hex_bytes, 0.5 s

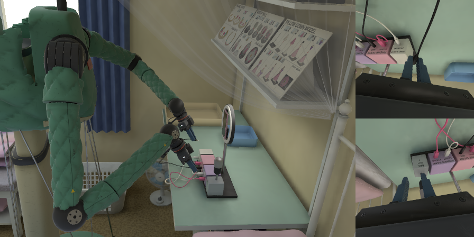R 113 787 1261, 56 82 9, -17 0 99, 30. L 132 829 1636, 51 84 -17, 33 0 94, 11. Base. Camera 959, 2 40 92, 100 -5 0

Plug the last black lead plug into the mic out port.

87228E6DF8677F587FBAE86E34877172A7FA6A6FFF800800800
